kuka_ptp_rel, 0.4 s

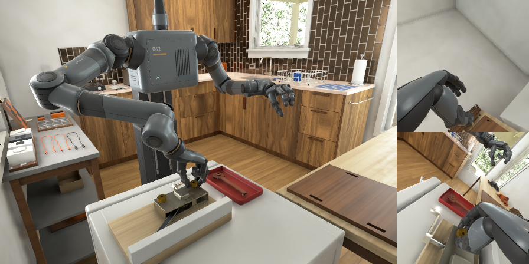R joints 36 65 -55 110 93 -51 -49, 483 -155 81, 1 0 -100, 6 100 0, 18, tips 16 30 123, 25 64 125, 6 65 125, -13 41 57. L joints -26 42 -3 135 38 -12 0, 508 250 255, 70 -30 -65, -60 26 -76, 48, tips 17 -15 124, 26 -79 125, 6 -79 125, -13 -40 66. Torso joints 782. Camera 1046 -507 482, -78 53 -33, 57 82 -4

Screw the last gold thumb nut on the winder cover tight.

R: PTP_REL {A1 -17.29, A2 -1.70, A3 6.22, A4 10.82, A5 -47.71, A6 5.39, A7 59.60}
R: GRIP(3.6)
R: SET_thumb({thumb_x 0.9, thumb_y 1.9, thumb_z -0.9})
R: SET_index({index_x -1.0, index_y 0.3, index_z -0.4})
R: SET_middle({middle_x 0.0, middle_y -1.5, middle_z -0.6})
R: SET_ring({ring_x -0.2, ring_y 1.3, ring_z 1.0})
L: PTP_REL {A1 -0.13, A2 0.01, A3 0.09, A4 0.15, A5 -0.01, A6 -0.01, A7 0.02}
